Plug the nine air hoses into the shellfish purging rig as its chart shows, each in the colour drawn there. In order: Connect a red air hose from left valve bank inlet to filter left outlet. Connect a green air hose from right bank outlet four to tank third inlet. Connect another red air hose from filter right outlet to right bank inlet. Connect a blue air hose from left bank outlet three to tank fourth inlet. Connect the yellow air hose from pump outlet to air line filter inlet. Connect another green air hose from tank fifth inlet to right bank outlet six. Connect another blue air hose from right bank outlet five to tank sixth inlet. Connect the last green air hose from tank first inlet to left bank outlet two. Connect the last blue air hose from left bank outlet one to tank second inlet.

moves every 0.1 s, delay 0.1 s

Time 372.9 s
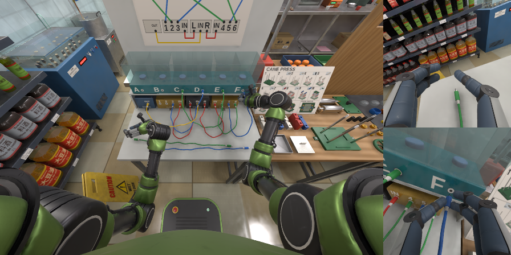C555 R575624405497541591590462520008t500491645i512520647m488511645e568643290 L413641351406534507520538590027t500522645i512479646m488479647e444654256 E500555

R501498504498499508500
R502499504498499508500
R501498503499499508500
R501499504499500510500
R501499505500500510500
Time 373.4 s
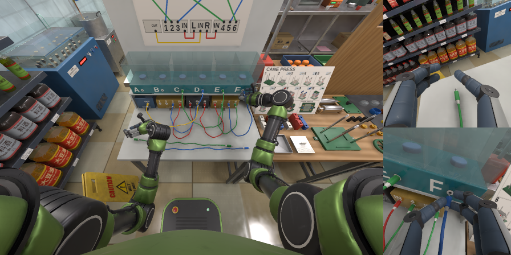C555 R576624407492543590593472522008t500491645i512520647m488511645e570641292 L413641351406534507520538590027t500522645i512479646m488479647e443654256 E500555

R500500504502500498500
R498500503504500481500
R495500501505500468500
R495500502505500466500
R498500502504500486500
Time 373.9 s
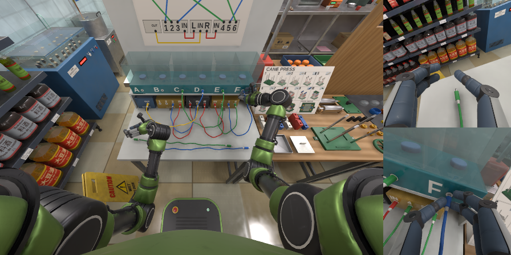C555 R576624408496541591590462521008t500491645i512520647m488511645e569641293 L413641351406534507520538590027t500522645i512479646m488479647e443654256 E500555

R502499502503500510500
R504499502501500529500
R505499502501500533500
R502499502500500514500
R499499502501500490500
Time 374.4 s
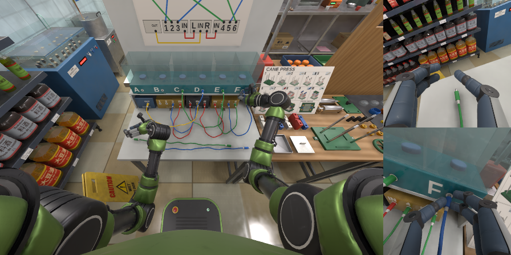C555 R576624409492537592593470520008t500490645i512520647m488511645e569642292 L413641351406534507520538590027t500522645i512479646m488479647e444654256 E500555

R496499503501501471500
R495499502501501468500
R498499502500501487500
R501499501500500508500
R503498500500500515500
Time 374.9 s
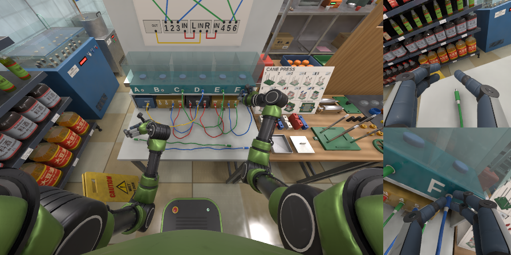C555 R576624409502537593584449519008t500490645i512520647m488510645e567642293 L413641351406534507520538590027t500522645i512479646m488479647e444654256 E500555

R502498498
hold
R499499499500500501500
hold
hold
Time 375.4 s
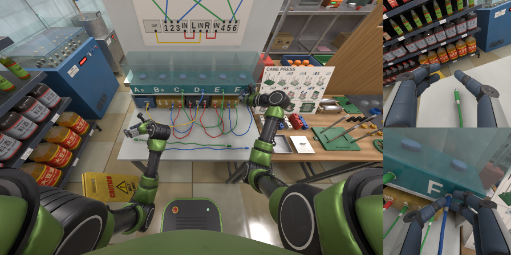C555 R576624409497538593590460519008t500490645i512520647m488511645e568642292 L413641351406534507520538590027t500522645i512479646m488479647e444654256 E500555

R500499499
hold
hold
R501499499
hold
hold
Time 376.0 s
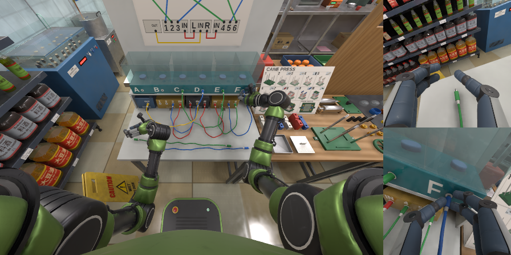C555 R576624409496538593590461520008t500490645i512520647m488511645e568642292 L413641351406534507520538590027t500522645i512479646m488479647e444654256 E500555

hold
hold
R502498500501500512500
R503498501501500519500
R502498501500500509500
R498499502500500489500
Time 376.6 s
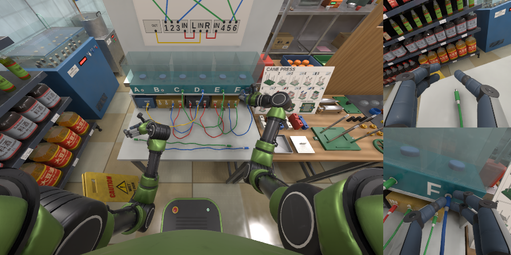C555 R577624409491536593594473520008t500490645i512520647m488511645e570642291 L413641351406534507520538590027t500522645i512479646m488479647e444654256 E500555

R496499502500500473500
R495500502500500470500
R498499502500501488500
R501499502500501509500
R504499502500501526500
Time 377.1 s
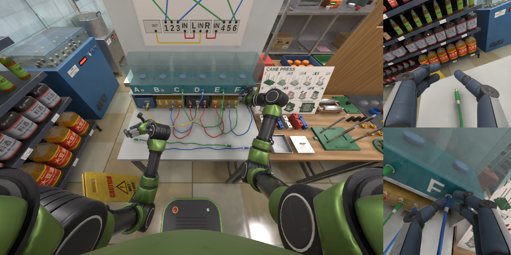C555 R576624409501538593584450520008t500490645i512520647m488510645e567642293 L413641351406534507520538590027t500522645i512479646m488479647e444654256 E500555

R504499502501500528500
R502499502501500512500
R499499501501500493500
R497499500500500486500
R497499499
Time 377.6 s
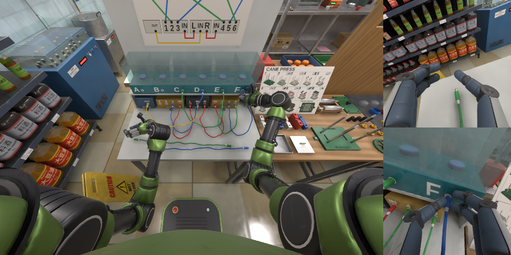C555 R576624409494537593592466519008t500490645i512520647m488510645e569642292 L413641351406534507520538590027t500522645i512479646m488479647e444654256 E500555

R499499499500500496500
hold
hold
R500499498t500508497m500486494
Rt500503499m500495498
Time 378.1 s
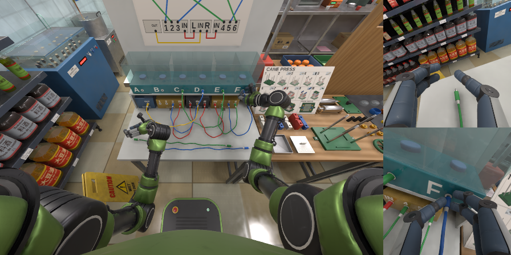C555 R576624409496538593590461520008t500490645i512520647m488510645e569642292 L413641351406534507520538590027t500522645i512479646m488479647e444654256 E500555

Rt500499500i500501500m500501500
R499499498t500498500i500503500m500502500
R499500497502500500500t500498500i500502500
R499501496505501500500i500499500
R500502495509502500500i500496500
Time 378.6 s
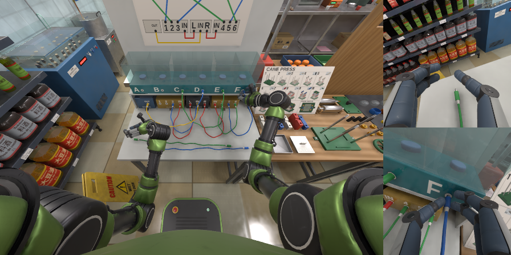C555 R576624408496537593590461519013t500488645i512522647m488513646e568642291 L413641351406534507520538590027t500522645i512479646m488479647e444654256 E500555

R500504493512502500500i500495500
R500504492514502500500
R500505492514502500500
R500504494511502500500
R500503495508502500500
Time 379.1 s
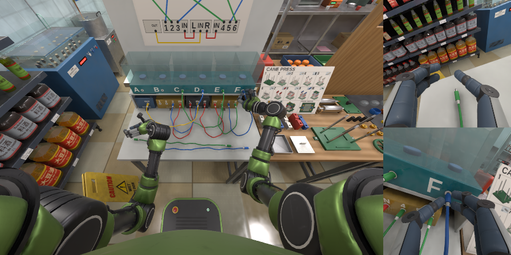C555 R576625406499520598590458509011t500487645i512517647m488513645e566647283 L413641351406534507520538590027t500522645i512479646m488479647e444654256 E500555

R499501497505501500500
Rt500497500
Rt500496500m500502501
Rt500496500
Rm500502501
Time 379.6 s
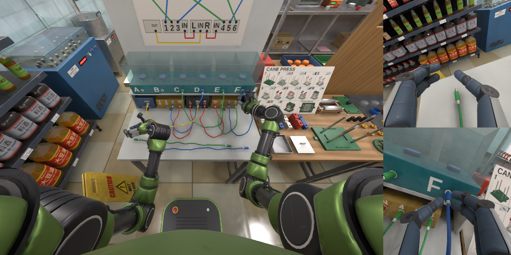C555 R576626405500514599590458506014t500484645i512516647m488514646e564648279 L413641351406534507520538590027t500522645i512479646m488479647e444654256 E500555

Rm500502500
hold
Rm500501500
hold
hold
R501498499
R501497499
R501497499
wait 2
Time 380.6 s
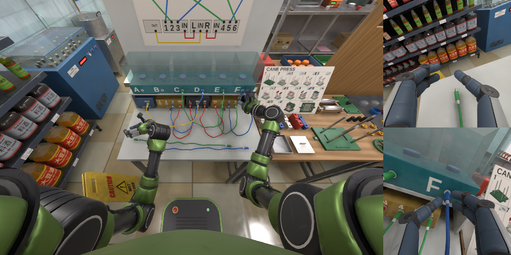C555 R577626405500514599590458506017t500483645i512516647m488516646e564648279 L413641351406534507520538590027t500522645i512479646m488479647e444654256 E500555

Rt500510499i500503500m500490499
Rt500513498m500485495
hold
Rt500509497m500489495
Rt500512496m500483492
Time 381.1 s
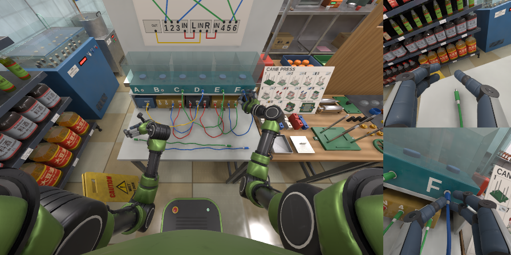C555 R577625405500514599590458506006t500491645i512519647m488509645e564648279 L413641351406534507520538590027t500522645i512479646m488479647e444654256 E500555

Rm500480489
hold
hold
hold
R498497501495505500500
R497495502491510501500
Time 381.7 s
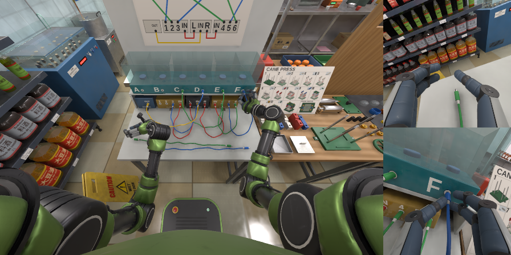C555 R577625405500514599590458506005t500492645i512519647m488509645e564648279 L413641351406534507520538590027t500522645i512479646m488479647e444654256 E500555

R497495503492509506500
R499497505495506510500
R500499508499502505500
R501501513500501496500
R501502519500500492500m500486494
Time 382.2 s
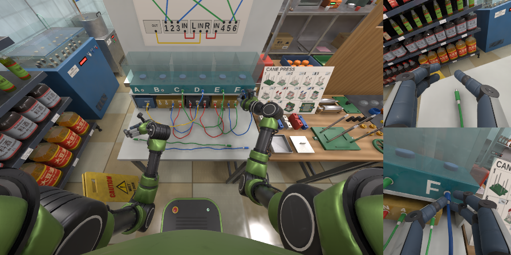C555 R576624407507523597593464501005t500492645i512519647m488509645e564647282 L413641351406534507520538590027t500522645i512479646m488479647e444654257 E500555

R501503524m500480490
R502503522m500479489
R503502519m500479489
R503501511
R502500503t500509497
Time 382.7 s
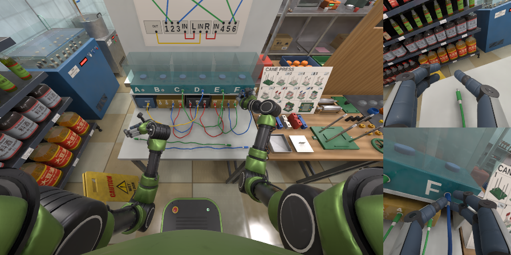C554 R576625410509523597591458502005t500492644i512519647m488509644e564647286 L413641352406534507520538590027t500522645i512479646m488479647e444654259 E500555

R501499497
R501499494
R500499494
hold
R500498496
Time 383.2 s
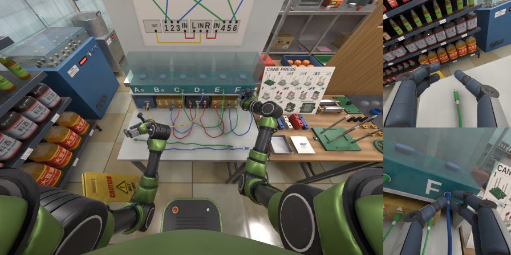C555 R576625406509523597591458502005t500492645i512519647m488509645e563647281 L413641351406534507520538590027t500522645i512479646m488479647e444654256 E500555

hold
hold
hold
R500499499t500486500i500501500m500514502
R500499502t500483500i500502500m500518502 L500498499
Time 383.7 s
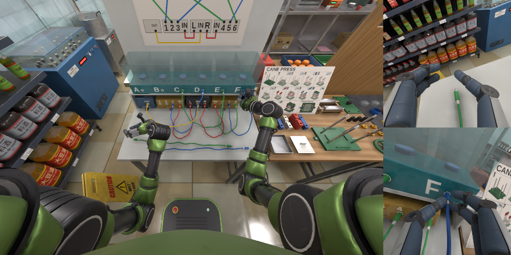C555 R576625406509523597591458501006t500491645i512519647m488508645e563647281 L413641351406534507520538590027t500522645i512479646m488479647e444654256 E500555

Rt500482500m500520502 L500497499
R499499501t500494500i500501500m500507501 L500497499
R499498497t500501500m500499500 L499498499500501500500
R499495493t500504500 L499500499
R499490485 L499501499
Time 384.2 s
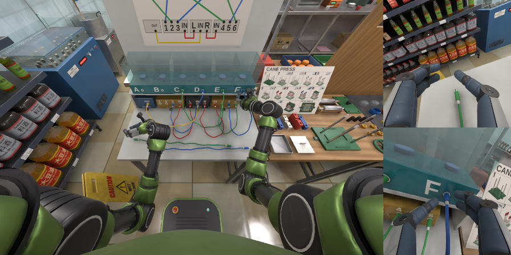C555 R576624407509523597591458501029t500476645i512521647m488523647e563647282 L413640351406534507521538590027t500522645i512479646m488479647e444654256 E500555

R499486476500501500500 L500503499
R499486465500504500500m500499500 L500504499500501500500
R499489456499507500500 L500505499
R499492445499510500500 L500505499
R498493439499513500500 L499506498
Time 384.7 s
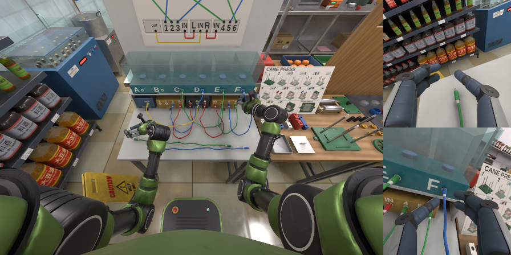C555 R576620394514523596591458497026t500478645i512521647m488521647e562649276 L413642351406534508522538590027t500522645i512479646m488479647e443654255 E500555

R495496446498517500500 L499506498
R492498460498521500500 L499507499
R489502474497523500500 L500507500500501499500
R487505481498524501500 L500508500
R485509482498524501500 L500508499
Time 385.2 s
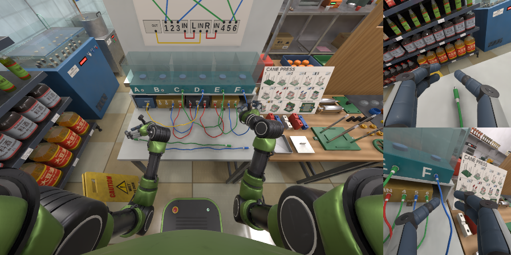C555 R574619376539527588587458474026t500478645i512521647m488521647e555653259 L413645351406534509522538590027t500522645i512479646m488479647e443654254 E500555

R483512480498524500500 L500508499
R482515476497524500500 L500507499
R482517474497524500500 L500507499500501500500
R482520472497524500500 L500507499
R482522470498524500500 L500507499
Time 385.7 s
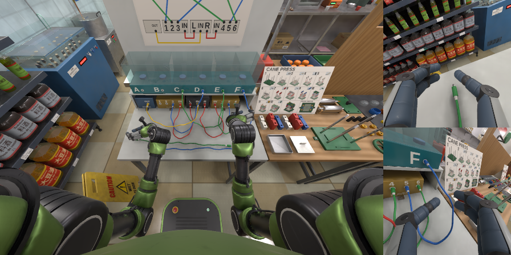C555 R567625367567530568573457447026t500478645i512521647m488521647e552654252 L413648351407535509523538589027t500522645i512479646m488479647e443654252 E500555

R481524469498524500500 L500506499
R481525469498525500500 L500505499
R482526470497525500500 L500505499
R482526471497525501500 L500505499
R483526473497524501500 L500504499
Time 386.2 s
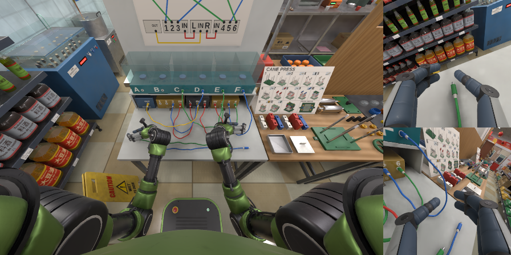C555 R560636353586532539550454427026t500478645i512521647m488521647e551654250 L413651351407535510524538589027t500522645i512479646m488479647e442654251 E500555

R484526474498524501500 L500504499500501500500
R486526477497524500500 L500503499
R487525481497525500500 L500503499
R489524486497524500500 L500502499
R491521491498522501500 L500502499
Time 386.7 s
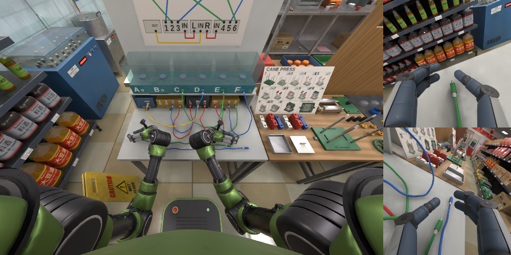C555 R554648343594533506522451415026t500478645i512521647m488521647e548654256 L413653351407535511524538589027t500522645i512479646m488479647e442654250 E500555

R494516494498517501500
R497511496499513501500 L500501499
hold
hold
R500500499
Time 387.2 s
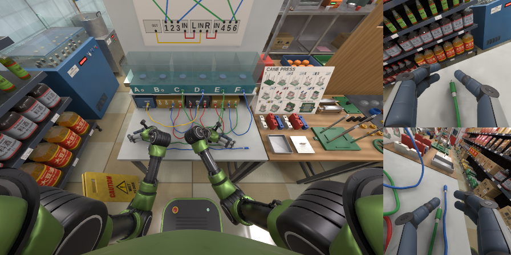C555 R552653340593534485504450414026t500478645i512521647m488521647e543653263 L413654351407535511524538589027t500522645i512479646m488479647e442654249 E500555

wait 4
R501500500
hold
hold
hold
R498506499t500503500i500496500m500496500 L503505499t500496500i500504500m500504500
R496512499t500504500 L506512499501500501500t500496499i500502499m500503499
R495517500t500502499i500498499m500498499 L507517498t500487495i500509497m500510496
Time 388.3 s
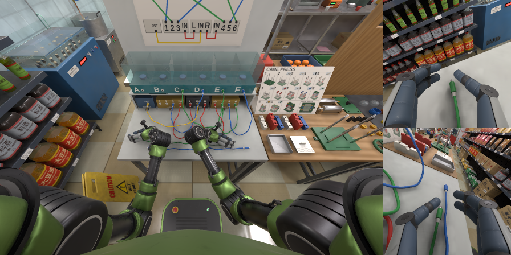C555 R551655340593534485504450414023t500479645i512519647m488519647e543652263 L413655351407535510524538589023t500521645i512481646m488481647e442654249 E500555

R495518500499499500500t500511496i500491497m500491497 L507519498t500497499i500502500m500502499
R496517500t500504499i500496499m500497499 L504517498t500490496i500508498m500508498
R498515499t500512496i500490497m500490497 L503515499t500504503i500498502m500498502
R499513499t500495502i500503501m500503501 L501512499t500497500i500503500m500503500
R500511499t500494503i500505502m500504502 L501511499t500506503i500497502m500496502
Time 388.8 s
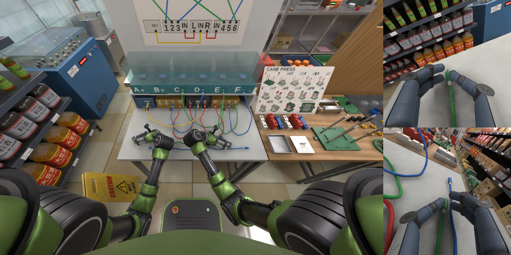C555 R550662341593533485505449414004t500490642i512511644m488511644e543653262 L416662351406534511524538589010t500513644i512486645m488487645e442654247 E500555

L500507499
R500506499t500494502
Rt500494502 L500503500t500504501
Rt500493502 Lt500505501i500499500
Rt500492502 Lt500506502
Rt500491502 Lt500502502i500496500m500510499
Rt500490502 Lt500491500m500517494
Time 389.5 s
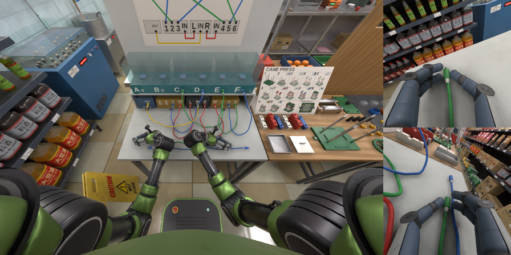C555 R550663341593535486505451413013t500486645i512517647m488516646e544653263 L416664351406533511524537590013t500514644i512484647m488484647e442654248 E500555

Lt500482494
Rt500489502 Lm500519491
Rt500488503 Lt500487495
hold
Rt500487503
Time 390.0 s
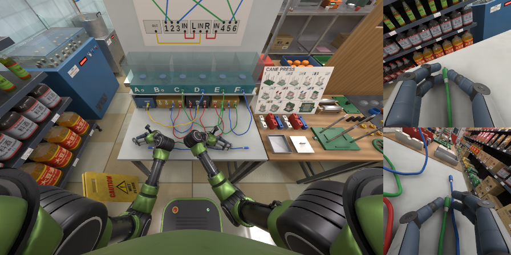C555 R550663341593535486505451413014t500486645i512517647m488516646e544653263 L416664351406533511524538589007t500508644i512480647m488487646e442654248 E500555

Rt500487503
Rt500486503 Lt500489495
hold
Rt500485503
hold
Rt500485503
Rt500484503
Rt500498501i500503500m500490499
Rt500509499m500483494
Rt500518495
Rm500485492
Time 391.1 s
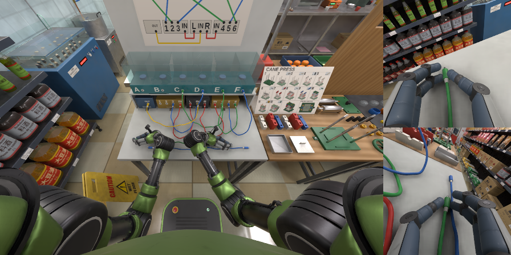C555 R550663341593535486505451413011t500487645i512519647m488510646e544653263 L416664351406533511524538589008t500508645i512480647m488487646e442654248 E500555

Rm500481491
Rt500511496
Rm500479490
hold
hold
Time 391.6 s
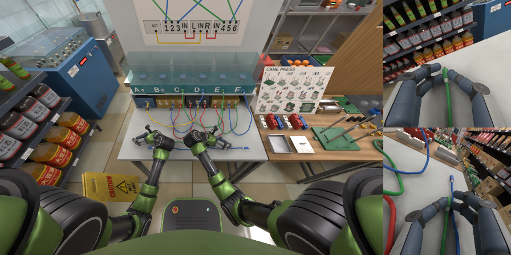C555 R549663341593535486505450413006t500493644i512519647m488512646e543653263 L416664351406533511524538589008t500508645i512480647m488487646e442654248 E500555

hold
R499498498
R496492499
R492488501
R487486503t500511495
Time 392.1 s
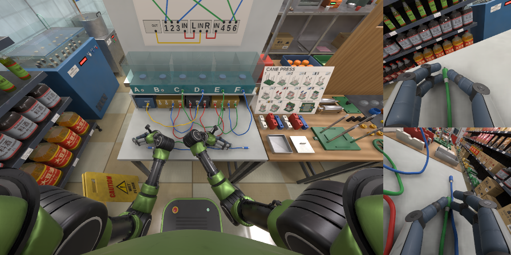C555 R549662341593534485505449414005t500493645i512519647m488512646e543653263 L416664351406533511524538589008t500508645i512480647m488487646e441654247 E500555

R482489503t500513495
R478494504t500514494
R476497504
R475499504t500514494
R475500504t500515494
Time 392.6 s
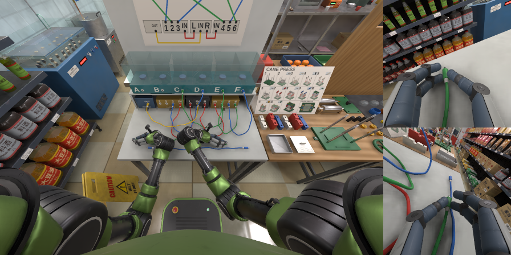C555 R541659343593534485505449414005t500494645i512519647m488512646e539651267 L416664351406533511524538589008t500508645i512480647m488487646e441654247 E500555

R476502503
R481504503
R488506502
R494505501
hold
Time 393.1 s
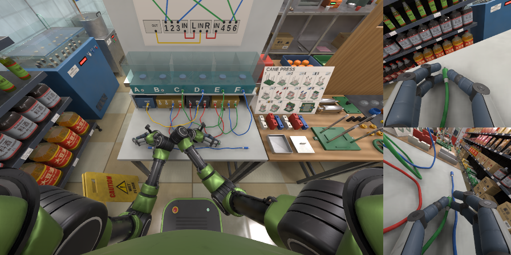C555 R532660344593533485505449414004t500495646i512519647m488512646e534650271 L416664351406533511524538589008t500508645i512480647m488487646e442654247 E500555

hold
hold
R501502503
R503504505
R503506506
R502508504
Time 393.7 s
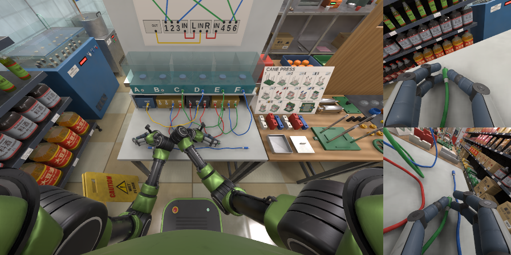C555 R533662346593534485505449414004t500495646i512519647m488512646e534649272 L416664351406533511524538589008t500508645i512480647m488487646e442654247 E500555

hold
R500503500
hold
R500502499500500500500
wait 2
R500501499502499499500t500498498i500494500m500501500
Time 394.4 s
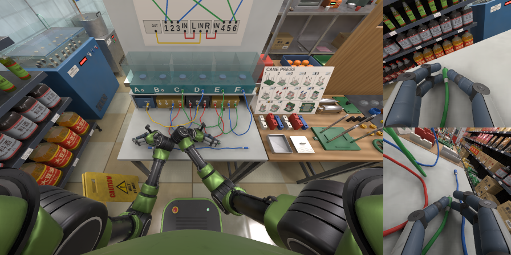C555 R533663347593534485505450414004t500495646i512519647m488513646e534649272 L416664351406533511524538589008t500508645i512480647m488487646e442654247 E500555

R500501499504499499500t500484499i500497500m500504500
R500500499505498499500t500481499m500504500
R500501499504499499500t500482500m500503500
Rt500487500m500501500
Rt500490501
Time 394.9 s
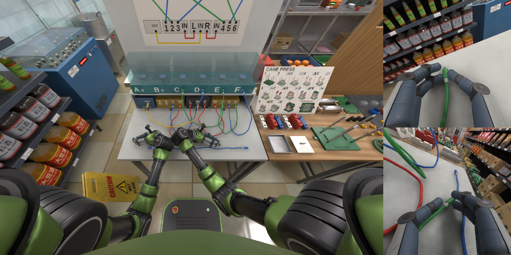C555 R533663347593535489506455411017t500482644i512516647m488517647e535650271 L416664351406533511524538589008t500508645i512480647m488487646e442654248 E500555

Rt500491502m500499500
Rt500492503
hold
Rt500493504
hold
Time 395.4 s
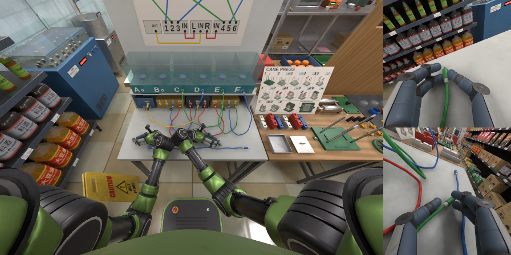C555 R533663347593534489506456410019t500481644i512516647m488517647e535650271 L416664351406533511524538589008t500508645i512480647m488487646e442654248 E500555

L499501499
Rt500493503 L495498499
L490494500
Rt500493503 L485492501
L482491502
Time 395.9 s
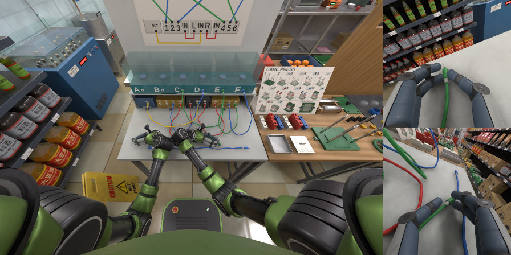C555 R533663347593534489506456410017t500482645i512516647m488517647e535650270 L415664351407534511524538589007t500508645i512480647m488487646e442654247 E500555

L480494502
L478496502
L477498502
L478498502
L479499502
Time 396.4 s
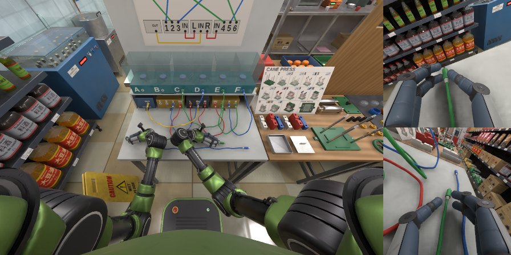C555 R533663347593534489506456410017t500482646i512516647m488517647e535650270 L406661352407534511524538589007t500508645i512480647m488487646e442654247 E500555

L482499502
L488499501
Rt500493501
hold
hold
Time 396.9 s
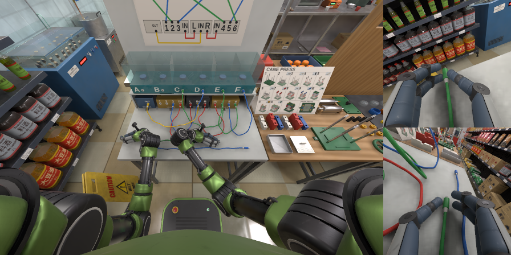C555 R533663347593534489506456410017t500482646i512516647m488517647e535650270 L399661353407534511524538589007t500508645i512480647m488487646e442654247 E500555

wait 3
L502499500
hold
hold
Rt500494502
hold
hold
R501503499501499500500
R500504498503497500500
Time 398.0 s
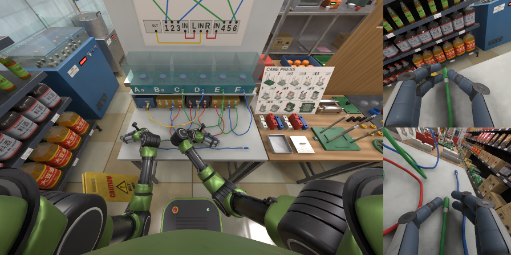C555 R533663347593534489506456410017t500482646i512516647m488517647e535650270 L399661353407534511524538589007t500508645i512480647m488487646e442654247 E500555

R499504498504495500500
R498505498504495500500
R498506499
R498508499
hold
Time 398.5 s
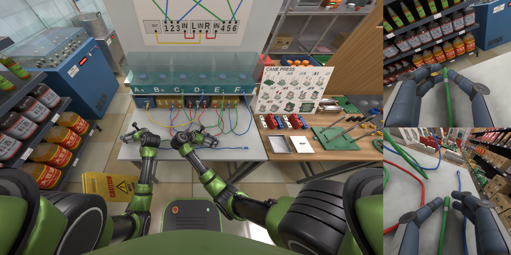C555 R533663347594533496510461408016t500483645i512516647m488517647e536651268 L399661353407534511524538589007t500508645i512480647m488487646e442654247 E500555

Rt500492502
R499507498t500491502
Rt500490502
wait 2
Rt500500501i500503500m500483494
Rt500518495
hold
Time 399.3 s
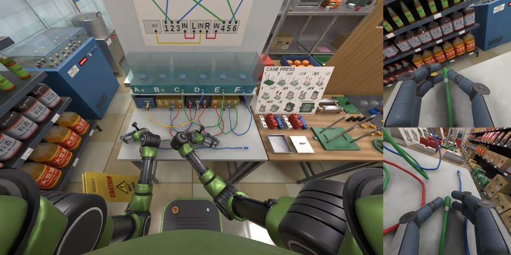C555 R533664347594533496510462408013t500485645i512517647m488513646e536651268 L399661353407534511524538589007t500508645i512480647m488487646e442654248 E500555

Rm500482492
Rt500513495m500480491
Rt500513495
Rt500514494
Rt500515494
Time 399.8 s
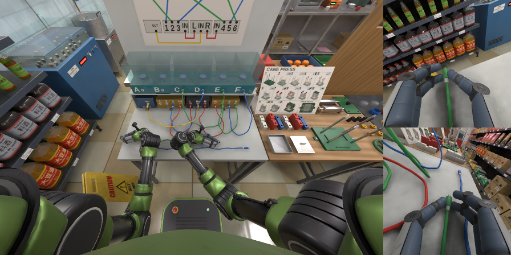C555 R532664347594533496510461409007t500491645i512519647m488512645e536651267 L399661353407534511524538589007t500508645i512480647m488487646e442654247 E500555

hold
Rt500515494
Rt500516494
hold
hold
R502499496 L501494498
